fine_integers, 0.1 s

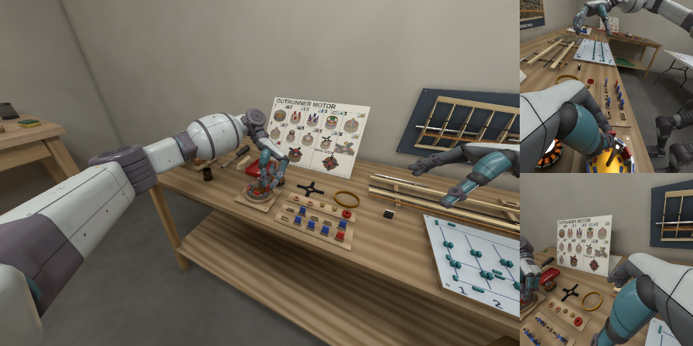R 773 -146 177, -18 65 -74, 97 26 -1, 119, tips 21 -14 152, 30 130 154, 6 130 155. L 728 264 60, -67 -11 -74, -19 98 3, 0, tips 21 -48 153, 25 -68 154, 9 -55 79. Base. Head 29 32. Camera 253 43 437, 74 40 -54, 48 -88 0
77324,-14591,17710,-15210,-19660,-5790,11900,2131,-1362,15190,2993,12963,15359,576,13028,15450,72811,26352,6029,2472,-23890,602,0,2112,-4830,15268,2472,-6817,15396,902,-5544,7935,0,0,0,4975,5668

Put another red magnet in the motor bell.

77319,-14602,17709,-15210,-19659,-5790,11900,2125,-1353,15192,2996,12955,15362,572,13023,15453,72852,26486,5429,2478,-23894,613,35,2304,-5934,14834,2642,-5811,15027,902,-5554,7939,-2,9,0,4962,5668
